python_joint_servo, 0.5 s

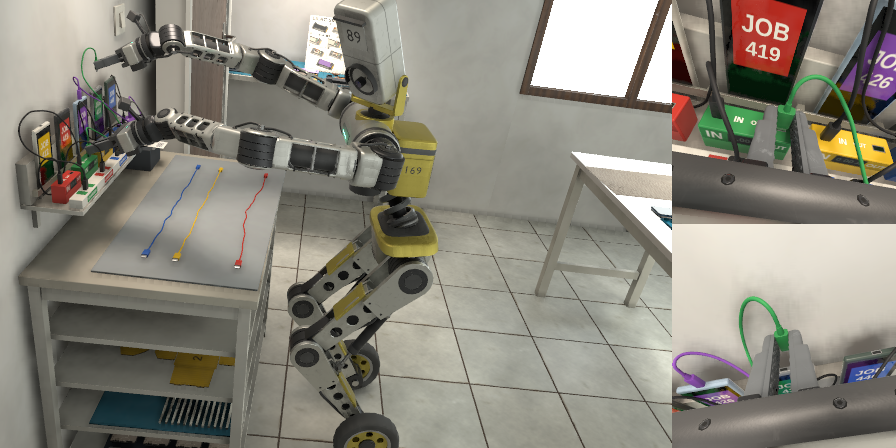R joints 110 9 -98 37 -115 51 45, 771 -152 380, 90 -9 -42, -10 -99 0, 11. L joints 98 12 -103 58 -137 43 71, 747 56 220, 91 -8 -41, -9 -100 0, 15. Torso joints 292. Base. Camera 355 1512 792, -15 -88 -45, -99 10 13
right.servo_j([1.928, 0.155, -1.714, 0.643, -2.005, 0.887, 0.783])
right.gripper.move(0.011)
left.servo_j([1.708, 0.203, -1.804, 1.021, -2.394, 0.747, 1.242])
left.gripper.move(0.015)
torso.move(0.292)
base.move(0.000, 0.000, 0.000)

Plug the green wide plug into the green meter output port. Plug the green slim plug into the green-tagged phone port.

right.servo_j([1.922, 0.143, -1.711, 0.617, -1.998, 0.882, 0.767])
right.gripper.move(0.000)
left.servo_j([1.683, 0.190, -1.848, 1.003, -2.376, 0.724, 1.261])
left.gripper.move(0.000)
